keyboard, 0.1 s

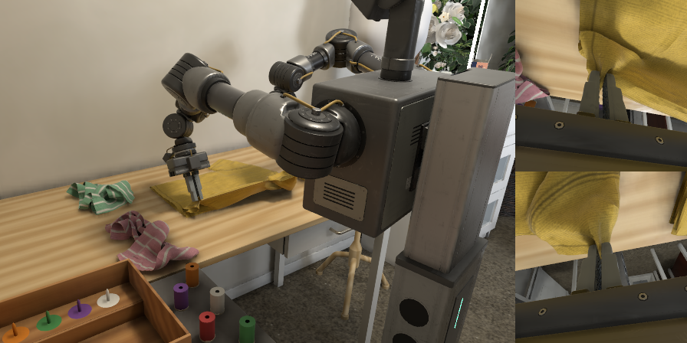R 127 503 1233, 21 94 -28, 79 1 61, 4. L -154 552 1117, 29 88 -37, 80 -1 61, 6. Base. Camera 1392, 1 39 92, 100 -4 0

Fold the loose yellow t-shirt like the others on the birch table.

R> d2 f5 s5 i1 j1 x2
